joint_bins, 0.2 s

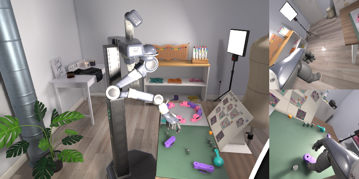R joints 1 -54 22 123 -12 -46 53, 179 -376 109, 0 1 -100, 55 -84 -1, 49, tips 15 15 124, 23 79 125, 7 79 125, -10 40 66, -21 39 59. L joints 33 13 39 109 26 -103 -59, 302 471 212, 0 0 -100, -100 -8 0, 49, tips 15 -15 124, 21 -79 125, 4 -79 125, -12 -79 122, -28 -81 109. Torso joints 693. Base. Camera -400 -1278 849, 31 87 -38, 94 -35 -4

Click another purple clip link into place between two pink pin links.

134 121 139 118 136 141 132 130 128 128 128 128 128 128 128 128 128 128 128 128 128 128 128 128 128 128 128 128 128 128 130 128 128 128 128 128 128 128 128 128 128 128 128 128 128 128 128 128 128 128
